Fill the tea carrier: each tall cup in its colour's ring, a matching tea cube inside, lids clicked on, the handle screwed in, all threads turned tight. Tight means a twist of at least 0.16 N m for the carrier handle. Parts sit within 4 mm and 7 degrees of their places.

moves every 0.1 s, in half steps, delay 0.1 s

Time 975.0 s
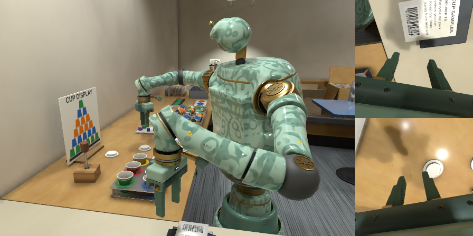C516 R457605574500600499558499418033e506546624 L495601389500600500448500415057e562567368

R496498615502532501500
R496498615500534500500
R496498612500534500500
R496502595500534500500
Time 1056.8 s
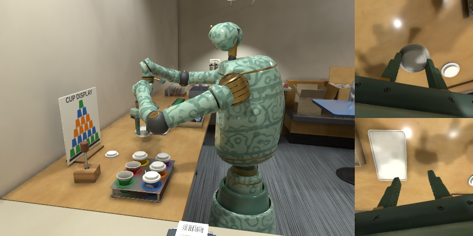C516 R459584602500600500507500400055e510551649 L457605546499600500426499433047e482572483

L501474396
L501488393
L500498390
L500500390e542500411
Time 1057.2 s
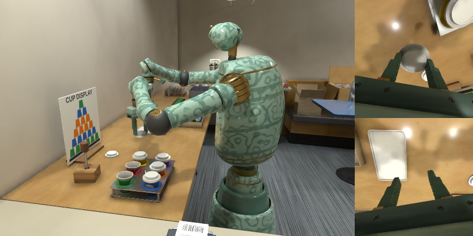C516 R459584602500600500507500400055e510551649 L457600525500600500426500433047e484566464

L499500389e547502418
L500498390e549500422
L500500390e552496427
L500500390e556494429
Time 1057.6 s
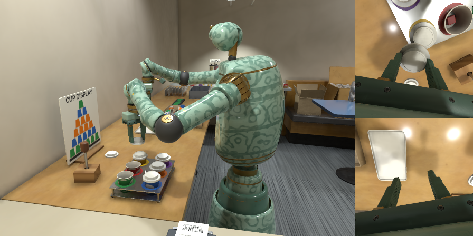C516 R459584602500600500507500400055e510551649 L457600502500600500426500433047e494566446

L499500394e556492439
L499502402e552492447
L499502422e542492461
L500504447
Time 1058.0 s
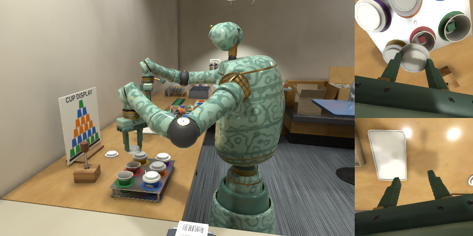C516 R459584602500600500507500400055e510551649 L457600481500600501426500433047e505565433

L499502474
L502502491
L501500498499500502500
hold
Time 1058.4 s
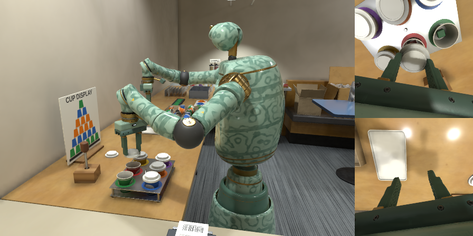C516 R459584602500600500507500400055e510551649 L457601476500600500426500433047e509564429

L502498501
hold
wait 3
L500520500
L503540500
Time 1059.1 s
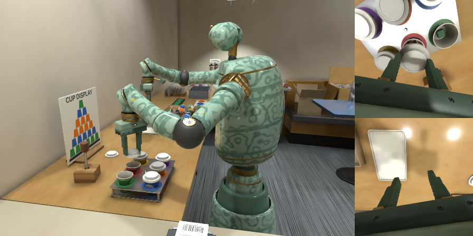C516 R459584602500600500507500400055e510551649 L457601476500600500426499433047e509564429

L503550500
L501546498
L501536498
L503524500
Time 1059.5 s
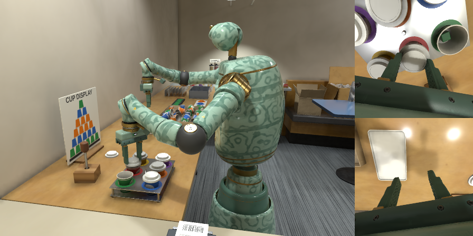C516 R459584602500600500507500400055e510551649 L457611476500600500426500433047e511569430

L502516501
L500518500
L501518498
hold
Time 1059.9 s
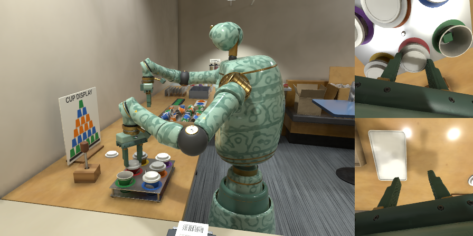C516 R460584602500600500507500400055e510551649 L457613476499600500426499433048e512571430

hold
L500506500
L503500500501500498510
L503498500500500500507
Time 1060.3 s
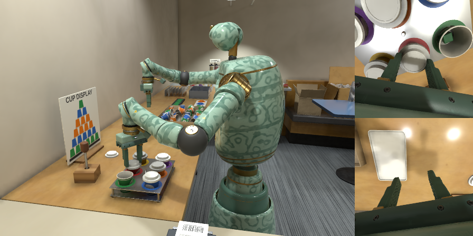C516 R459584602500600500507500400055e510551649 L457613476500600500426500433048e512571430

L500498500500500500500
L500498500
L500496500
L502482501e497498500
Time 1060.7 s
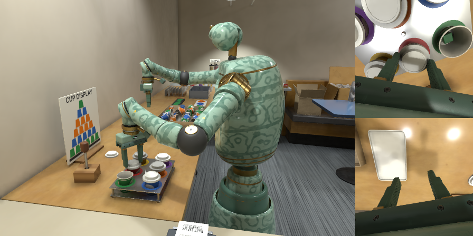C516 R459584602500600500507500400055e510551649 L457613476500600500426500433055e512570430

L498466503
L471460518
L444464535
L424478548
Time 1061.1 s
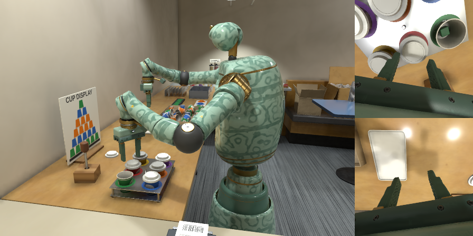C516 R459584602500600500507500400055e510551649 L453607478500600500426500433055e509569431

L416490555
L419496562e433512590
L423498570
L430500580
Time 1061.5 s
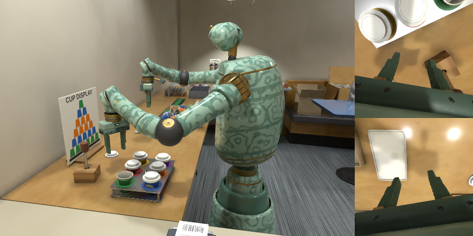C516 R459584602500600500507500400055e510551649 L436604490501600500426501433055e494569447

L439500587
L452500594
L462500597
L473500602
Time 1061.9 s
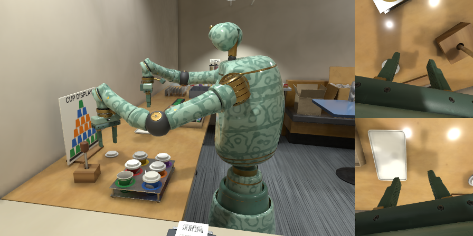C516 R459584602500600500507500400055e510551649 L424605508501600500426501433055e484568468

L482502604
L488512599
L493524590
L496534562
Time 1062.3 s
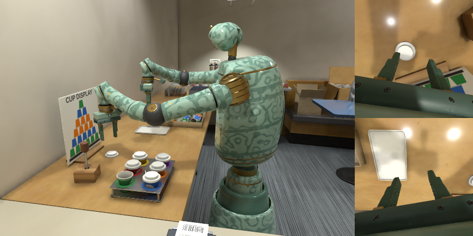C516 R459584602500600500507500400055e510551649 L420606529500600500426500433055e479565487

L497536530
L500524510
hold
hold
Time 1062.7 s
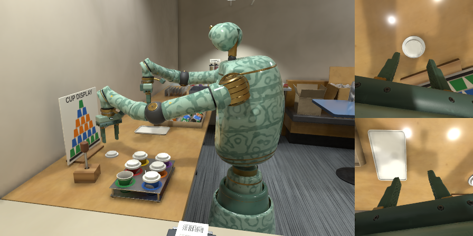C516 R459584602500600500507500400055e510551649 L420612535500600500426500433055e480566495

hold
hold
L501516498
L501534498
L500556500
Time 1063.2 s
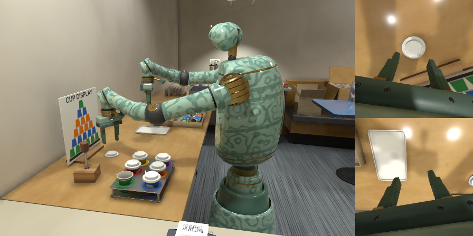C516 R459584602500600500507500400055e510551649 L420614535500600500426500433055e480567495

L500568500
L500562500
L500544500
L502524501
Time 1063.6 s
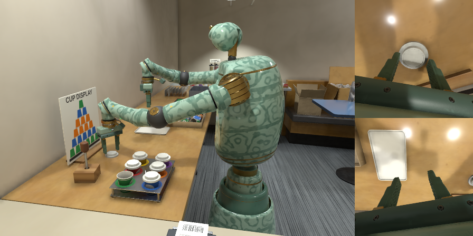C516 R459584602500600500507500400055e510551649 L420627535500600500426500433055e482571497

L502510501
hold
hold
L501498498500500500490
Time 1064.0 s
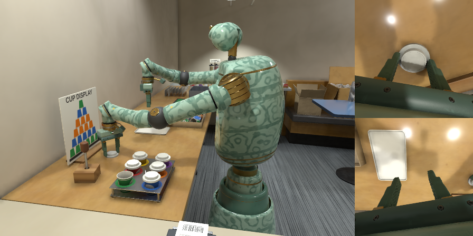C516 R459584602500600500507500400055e510551649 L420629535500600500426500433055e482572498

hold
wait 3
L500498500500500500496
hold
hold
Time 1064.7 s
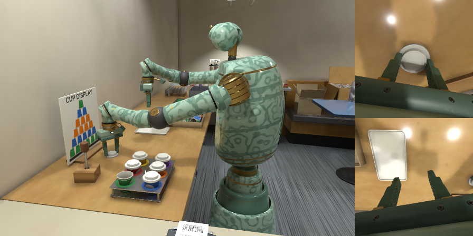C516 R459584602500600500507500400055e510551649 L420629535500600500426500433047e482572498

hold
hold
hold
L503498500
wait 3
L502480501
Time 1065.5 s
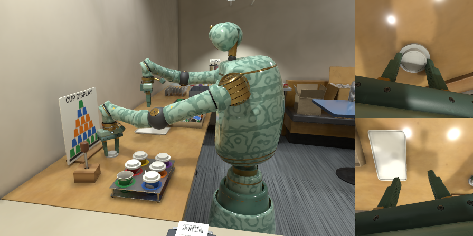C516 R459584602500600500507500400055e510551649 L420629535500600500426500433047e482572498

L503454500
L505424494
L508404483
L516402465
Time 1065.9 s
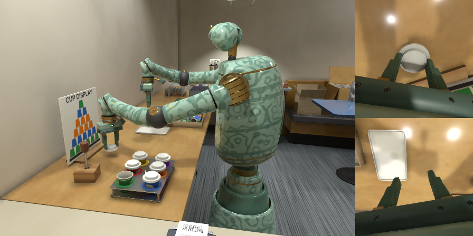C516 R459584602500600500507500400055e510551649 L420618534499600500426500433047e481570495

L526408442
L534434418
L541460403
L547482395e524490378
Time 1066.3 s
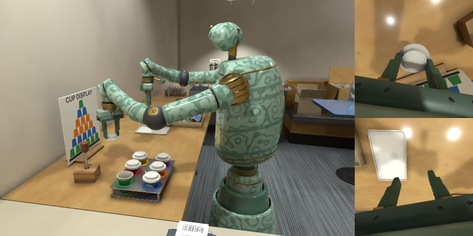C516 R459584602500600500507500400055e510551649 L426601521499600500426499433047e480567481

L549494392
L549500389
L549502389
L547500390
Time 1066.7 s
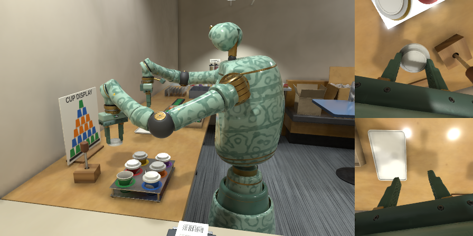C516 R459584602500600500507500400055e510551649 L435600499499600500426499433047e487566457

L546500392
L547500390e566496419
L547500390
L547502395
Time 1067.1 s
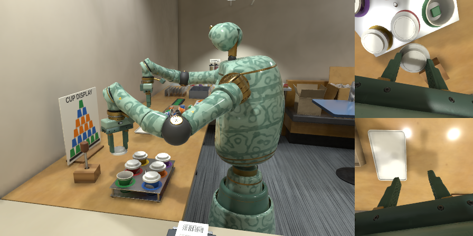C516 R459584602500600500507500400055e510551649 L445600476499600501426500433047e500565438

L543502400
L534504421
L525504444
L513502472
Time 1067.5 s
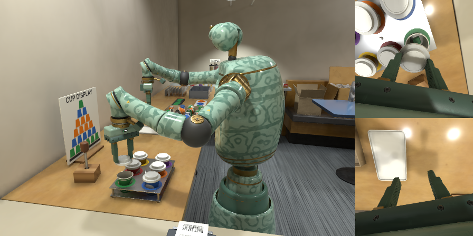C516 R459584602500600500507500400055e510551649 L453601458500600501426500433047e514561425

L504500491
hold
hold
hold
L500520500
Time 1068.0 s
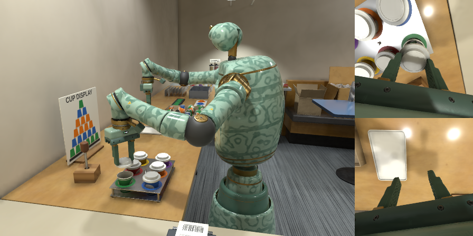C516 R459584602500600500507500400055e510551649 L453601455500600500426500433047e517560423

L500540500
L500548500e506528505
L500544500499500502500
L503536500
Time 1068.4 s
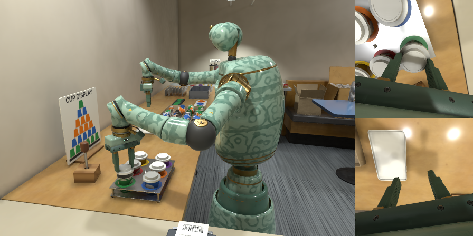C516 R459584602500600500507500400055e510551649 L453609455500600500426501433047e518563424

L502524501
L502516501
L500516500
L501518498
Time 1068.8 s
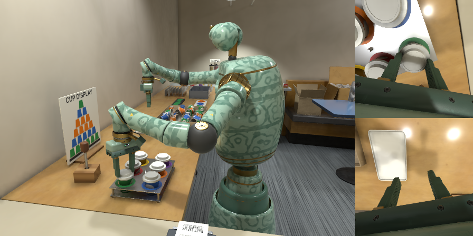C516 R459584602500600500507500400055e510551649 L453613456499600500426499433047e518566424

hold
hold
L501506498
L501500498501500498510
L501500498500500500507
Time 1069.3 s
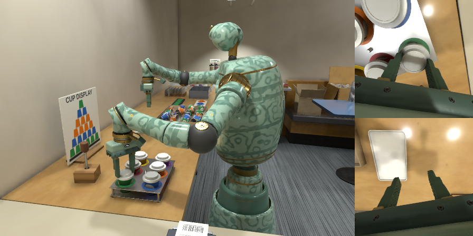C516 R459584602500600500507500400055e510552649 L453613456499600500426499433048e518566424

hold
L502500501
L500496500
L500480500
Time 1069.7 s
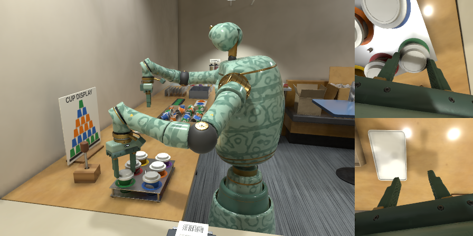C516 R459584602500600500507500400055e510551649 L453613455499600500426499433055e519566424

L495462504
L472448517500498500500
L450446530501494498495
L442454534501482498500
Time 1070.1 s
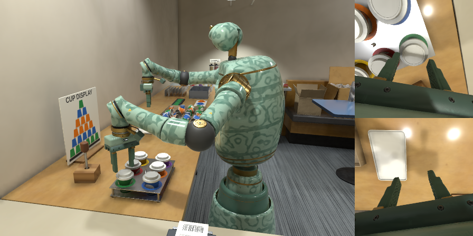C516 R459584602500600500507500400055e510551649 L451606457499600500426499433055e515564425

L443462532500470500500
L438464536499462502500
L426462542499462502500
L413460549500462500500
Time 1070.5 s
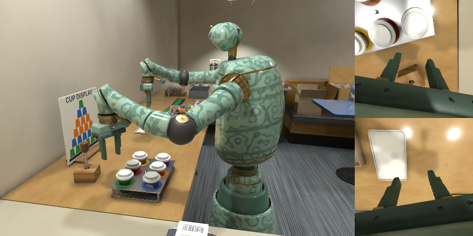C516 R459584602500600500507500400055e510551649 L438598464500600500440500420050e502562435

L412460551500464500500
L412460551500464503500e427468603
L418462546500466503500
L434470538500474503500
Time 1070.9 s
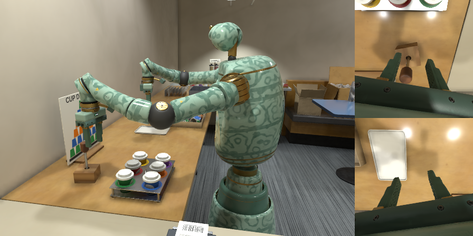C516 R459584602500600500507500400055e510551649 L420590474501600500463500407050e486556453

L455480526499482502500
L478490513499490502500
hold
L498500499
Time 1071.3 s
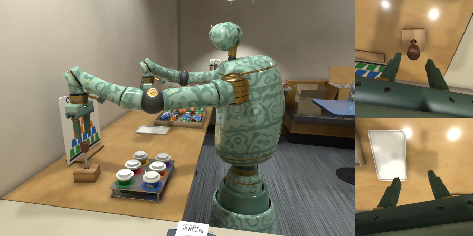C516 R459584602500600500507500400055e510551649 L410585480501600500477500403050e479548469

hold
hold
hold
hold
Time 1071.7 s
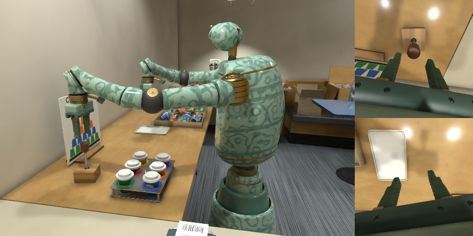C516 R459584602500600500507500400055e510551649 L409585480500600500477500403050e479548469

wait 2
L503514500
L503532500
L502552501
L502562501
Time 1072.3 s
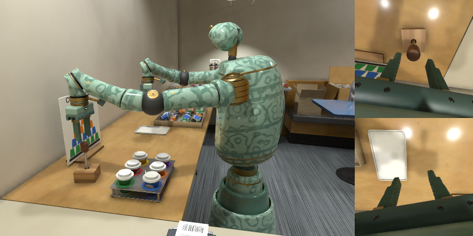C516 R459584602500600500507500400055e510551649 L410588480500600500477500403050e479550469

L502556501
L500542500
L500522500
L502510501
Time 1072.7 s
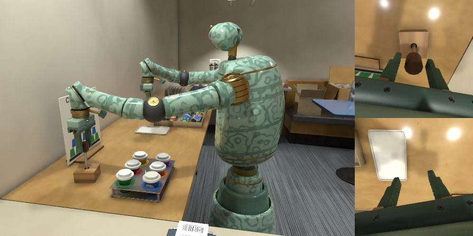C516 R459584602500600500507500400055e510551649 L410600480500600500477500403050e480556468

hold
hold
hold
L501498498500500500475
hold
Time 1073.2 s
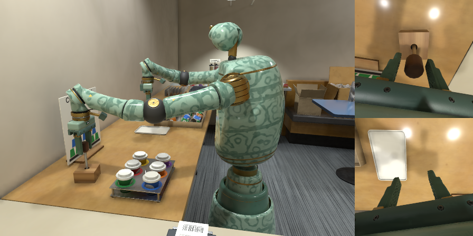C516 R459584602500600500507500400055e510551649 L410601480500600500477500403050e480557468

hold
hold
hold
L502498501500500500492
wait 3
L501482498
L501462498
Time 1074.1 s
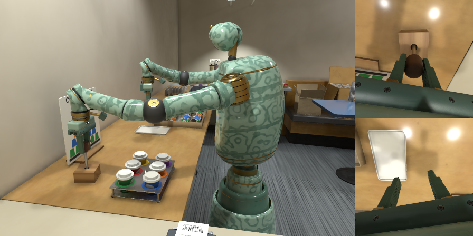C516 R459584602500600500507500400055e510551649 L410601480500600500477500403031e480557468

L502442501
L504430501
L521422498
L539420494
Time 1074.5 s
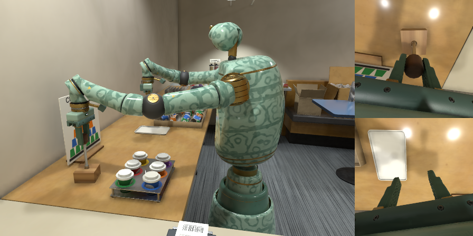C516 R459584602500600500507500400055e510551649 L410591480500600500477500403031e480552468

L566434492502500501500e532476414
L588456489e547470390
L607480488e561480388
L611494489501500496500
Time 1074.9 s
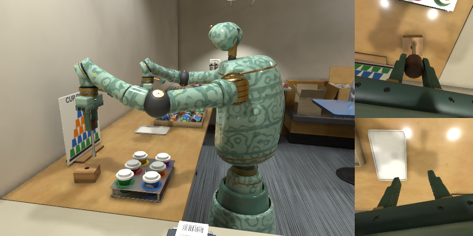C516 R459584602500600500507500400055e510551649 L422577479498600499477499403031e486547452

L611500489
L610500487
L608500489
L607500488
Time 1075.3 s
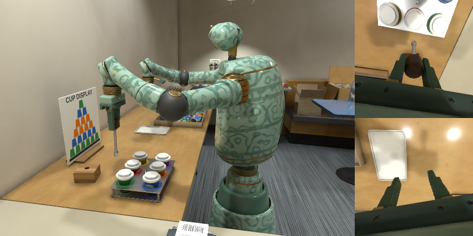C516 R459584602500600500507500400055e510551649 L444576476498600499477499403031e499545434

L598504489
L587508491
L565524494
L541540496
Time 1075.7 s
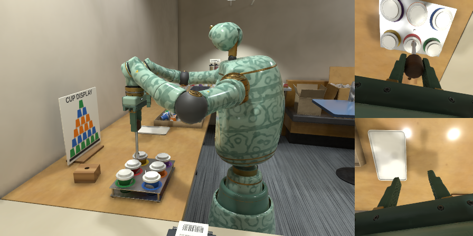C516 R459584602500600500507500400055e510551649 L464577474499600500477499403031e512543424

L521546498
L507540500
L502522501
hold
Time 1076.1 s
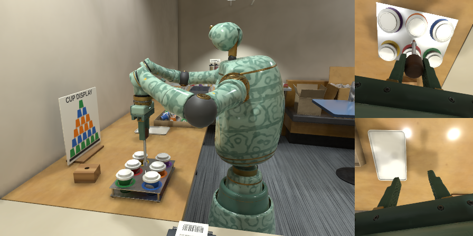C516 R459584602500600500507500400055e510551649 L469586473500600500477500403031e517545421

hold
L501498498
hold
hold
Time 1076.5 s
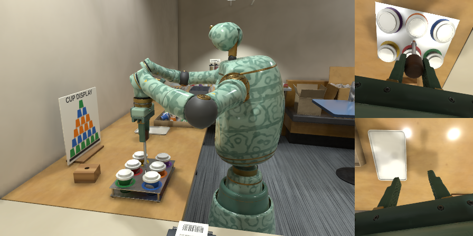C516 R459584602500600500507500400055e510551649 L469587473500600500477500403031e517545421

hold
L500502500
L500506500
L502510501
L502510501
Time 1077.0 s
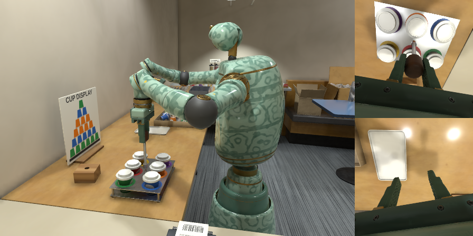C516 R459584602500600500507500400055e510551649 L469588473500600500477500403031e518545421

L502508501
L501508498
L501508498
L502508501
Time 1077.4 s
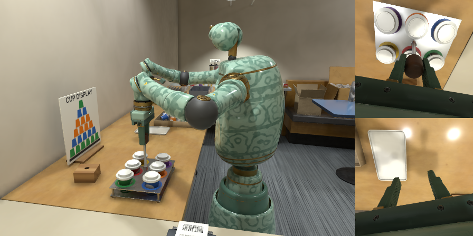C516 R459584602500600500507500400055e510551649 L469590473500600500477500403031e518546420

L502508501
L500506500
L500504500
hold
